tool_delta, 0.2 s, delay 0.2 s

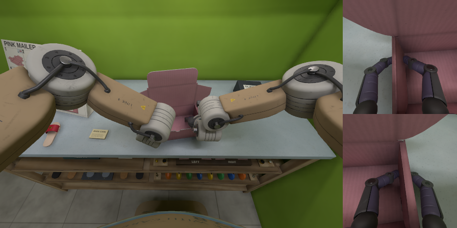R 112 512 404, 0 67 74, 100 -4 3, 3, tips 0 -8 142, 0 12 145. L -88 496 374, -13 69 71, 99 4 14, 12, tips 0 13 143, 0 -15 143. Base. Head 0 50. Camera 528, 0 77 64, 100 0 0

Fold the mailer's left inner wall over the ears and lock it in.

R493500504500499500497t500510495i500475488 L499498501501499500488t500480490i500531483 B500500500
